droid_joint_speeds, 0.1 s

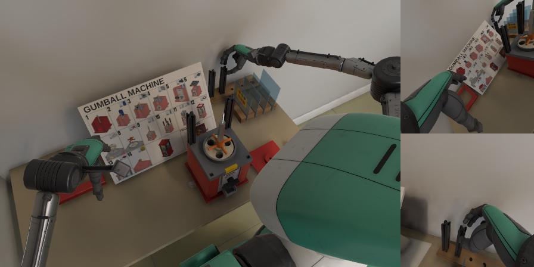R joints 110 53 -118 80 89 -13 46, 708 -249 169, 28 47 -84, 96 -12 25, 31, tips 15 24 124, 24 70 125, 6 69 125, -10 41 66, -21 39 59. L joints 120 91 -85 125 97 -74 11, 431 300 316, 0 0 -100, -91 42 0, 96, tips 15 16 121, 21 -108 123, 4 -110 123, -13 -111 119, -28 -108 100. Torso joints 204. Base. Camera 58 255 925, 48 -29 -83, -50 -86 1

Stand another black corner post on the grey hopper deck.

[-0.26, -0.05, 0.25, -0.11, -0.12, -0.04, 0.01, 0.68, 0.000, 0.000, 0.000, 0.000, 0.000, 0.000, 0.000, 0.000, 0.000, 0.000, 0.000, 0.000, 0.000, 0.000, 0.000, -0.03, 0.01, -0.03, 0.01, -0.02, 0.03, 0.00, 0.00, 0.000, 0.000, 0.000, 0.000, 0.000, 0.000, 0.000, 0.000, 0.000, 0.000, 0.000, 0.000, 0.000, 0.000, 0.000, 0.011, 0.000, 0.000, 0.00]
